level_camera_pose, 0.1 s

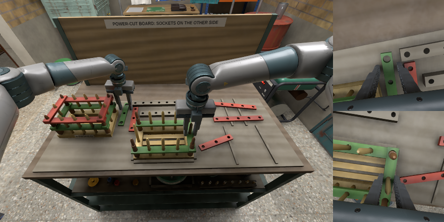R 93 495 342, 0 100 1, 100 0 2, 28. L -232 567 561, -3 100 0, 100 3 -3, 45. Base. Camera 593, -1 73 68, 100 1 0
R523624336500600501600500502028 L442642390497600500600503497045 B500500500

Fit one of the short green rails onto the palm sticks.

R523624336500600500600500502046 L442642390497600500600503497000
